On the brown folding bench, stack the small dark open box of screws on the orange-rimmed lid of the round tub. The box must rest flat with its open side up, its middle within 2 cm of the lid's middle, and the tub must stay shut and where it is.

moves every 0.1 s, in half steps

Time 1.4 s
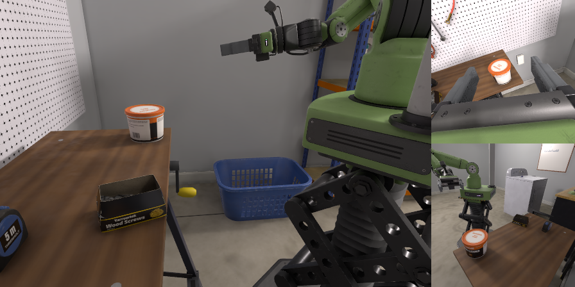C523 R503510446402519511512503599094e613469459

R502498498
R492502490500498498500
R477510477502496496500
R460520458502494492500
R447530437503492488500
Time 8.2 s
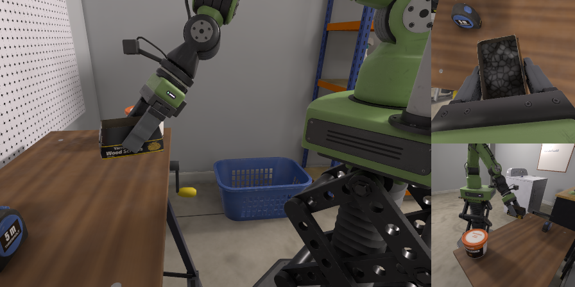C523 R457546367440576476462500592070e522448401

R482466613500514500500
R482472615500514502500
R484476613500516502500
R482480617500516502500
R482482615500516502500
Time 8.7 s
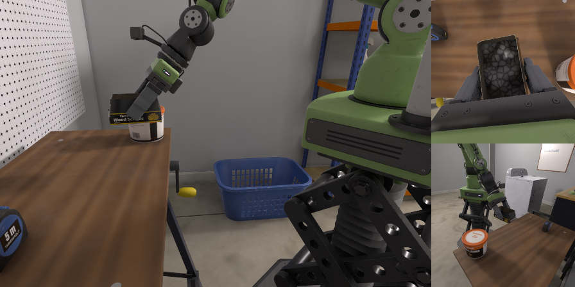C523 R452541393438576483473500596070e529446415

R484486617500516500500
R484488615500514500500
R484492617500514502500
R484494615500512502500
R485502611500510502500
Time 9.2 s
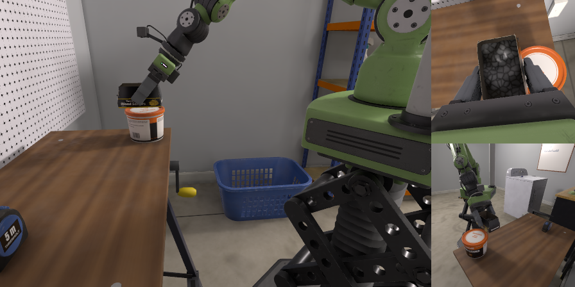C523 R447540423436576490485500599070e532450426

R485508601
R490520575
R494524546
R501524520
R502518508
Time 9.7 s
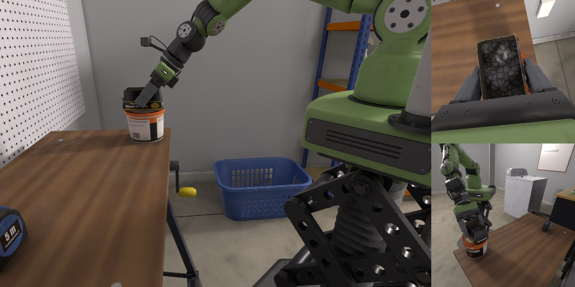C523 R444546440436576492487500599070e532461434

R504508500
hold
R504500498
hold
R504494500
hold
hold
hold
R504494500
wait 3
R504494500500500502524
R502496500500500500500
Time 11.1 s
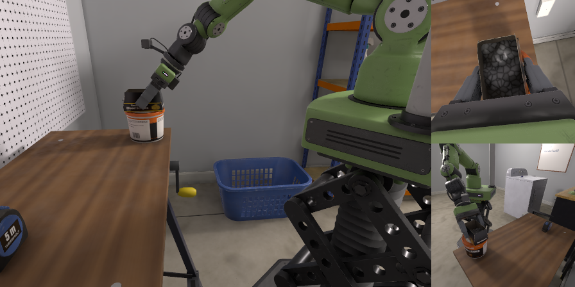C523 R444547440435576492487500599070e532461434

hold
hold
hold
hold
hold
R508488500
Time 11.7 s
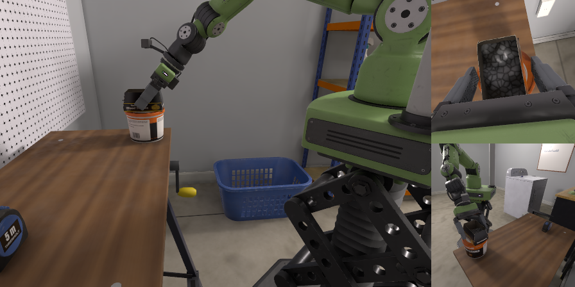C523 R444547440436576492487500599094e531462434

R518474501
R528452503
R538434504
R544422506
R544422506
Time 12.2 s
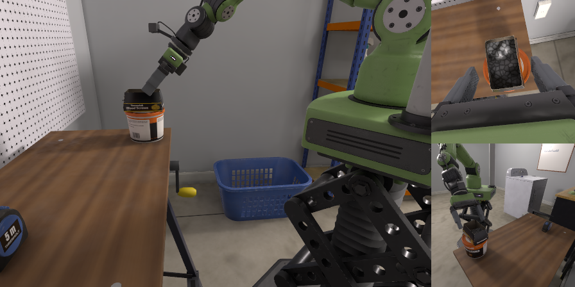C523 R451535441435576492487500599094e539450434

R538432504
R530448503
R520466501
R510484502
hold
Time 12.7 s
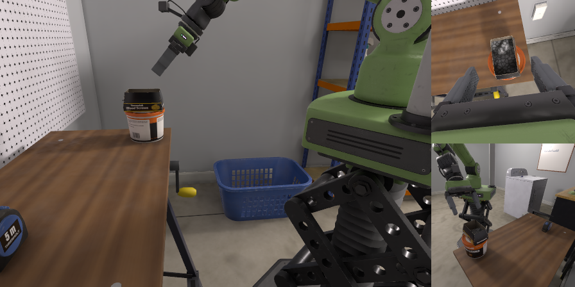C523 R457524442436576492487500599094e546441432

hold
hold
hold
hold
hold
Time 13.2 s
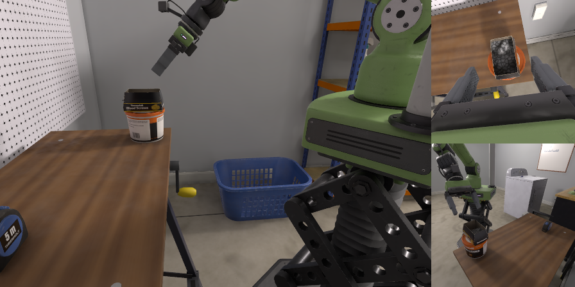C523 R457524442436576492487500599094e546441432

hold
hold
hold
hold
hold
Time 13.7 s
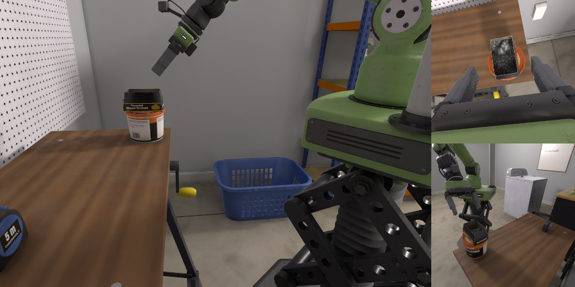C523 R457524442436576492487500599094e546441432

done
